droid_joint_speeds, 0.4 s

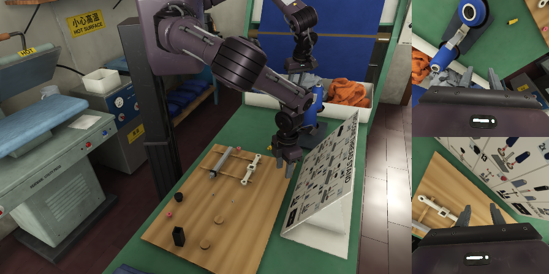R joints 86 58 -124 103 -54 -10 -69, 403 -299 117, 0 0 -100, 38 -93 0, 44. L joints 106 7 -125 82 -73 19 -95, 505 86 263, -4 22 -98, -97 -23 -1, 35. Torso joints 911. Base. Camera 235 -997 756, -11 82 -57, 99 7 -9

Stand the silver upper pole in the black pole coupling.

[0.00, 0.02, -0.02, 0.01, 0.03, -0.02, -0.10, 0.60, -0.27, 0.01, 0.01, 0.56, 0.12, -0.45, 0.57, 0.68, 0.000, 0.000, 0.000, 0.000]
